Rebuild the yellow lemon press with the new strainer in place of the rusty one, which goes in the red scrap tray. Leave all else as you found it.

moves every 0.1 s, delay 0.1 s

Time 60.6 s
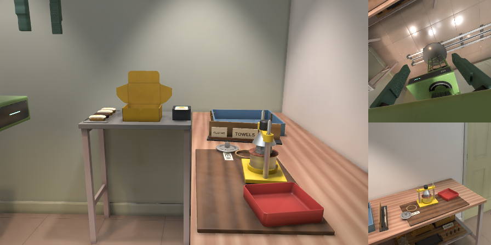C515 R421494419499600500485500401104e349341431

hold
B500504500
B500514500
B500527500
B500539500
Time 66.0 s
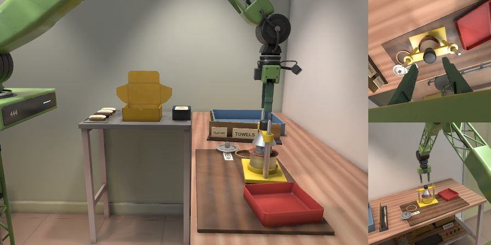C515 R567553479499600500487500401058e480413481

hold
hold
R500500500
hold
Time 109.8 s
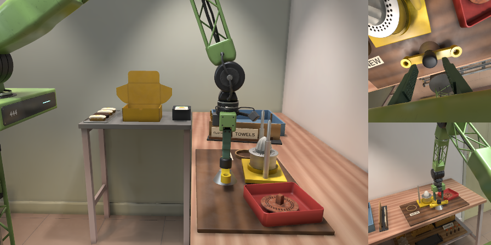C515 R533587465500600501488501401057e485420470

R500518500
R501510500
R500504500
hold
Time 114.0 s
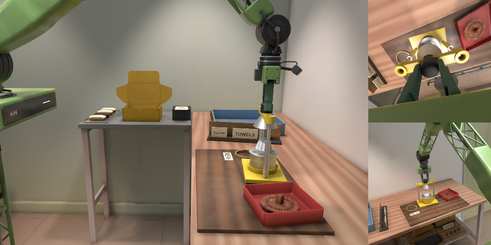C515 R566554479500600500488500401037e480412480

R500523500
R500524500
R500521500
R500513500
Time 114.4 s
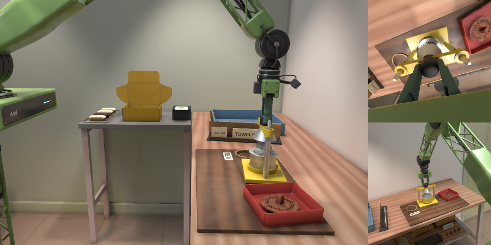C515 R566565479500600500488500401037e485419480

R499508500
hold
hold
R500500500
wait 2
R500501500500500500511
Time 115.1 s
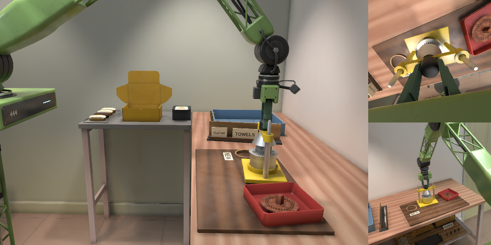C515 R566567479500600500488500401037e485421480

hold
hold
hold
R500496500
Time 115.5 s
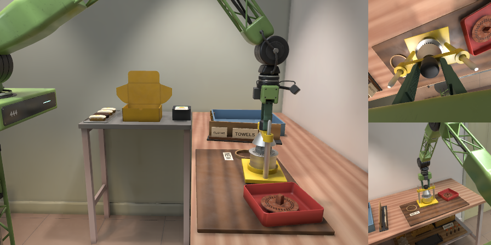C515 R566567479500600500488500401048e486421480

R500491500
R500480500
R499468500
R492459501
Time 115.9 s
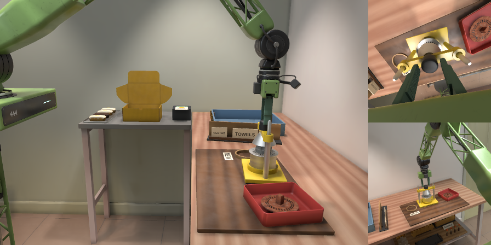C515 R566561479500600500488500401048e484418480

R481457502
R470462504500500500540
R465471504500500500540
R469480504500500500540
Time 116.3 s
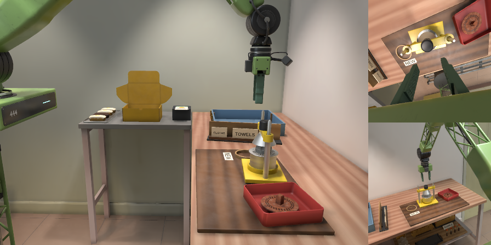C515 R557544480500600500488500401057e474404481

R479488503501500501540
R489494502
R496498500
hold
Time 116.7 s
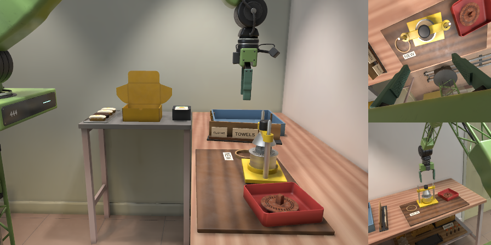C515 R549540481500600501488501401104e466396481

R500500500
hold
hold
hold
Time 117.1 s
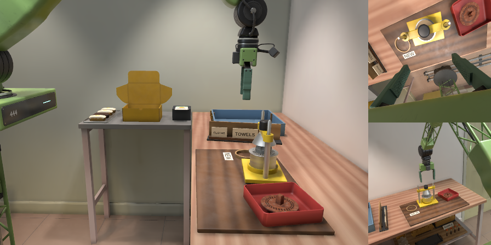C515 R549540481500600501488501401104e466396481

hold
hold
hold
hold
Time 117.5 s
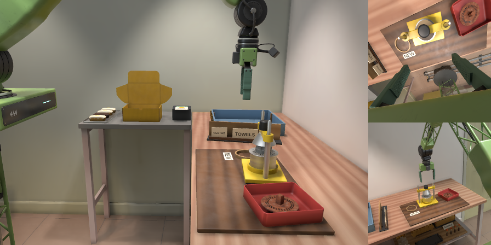C515 R549540481499600501488501401104e466396481

done
